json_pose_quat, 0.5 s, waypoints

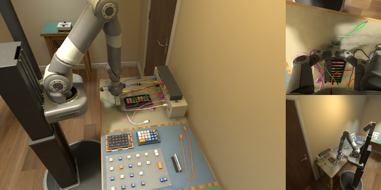R 355 104 863, 1 6 -100, 10 99 6, 7, tips 0 -17 157, 30 125 157, 0 14 160, -30 119 162. Base. Camera 149 -727 1716, 33 66 -68, 92 -39 7
{"arm": {"position": [0.355, 0.104, 0.863], "rotation": [0.003, 0.049, 0.998, 0.032], "gripper": 0.007, "thumb": [0.000, -0.017, 0.157], "index": [0.030, 0.125, 0.157], "middle": [0.000, 0.014, 0.160], "ring": [-0.030, 0.119, 0.162]}, "base": [0.000, 0.000, 0.000]}

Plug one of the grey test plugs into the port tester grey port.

{"arm": {"position": [0.359, 0.115, 0.930], "rotation": [0.002, 0.015, 0.999, 0.032], "gripper": 0.008, "thumb": [0.000, -0.017, 0.158], "index": [0.030, 0.125, 0.156], "middle": [0.000, 0.015, 0.160], "ring": [-0.030, 0.125, 0.156]}}
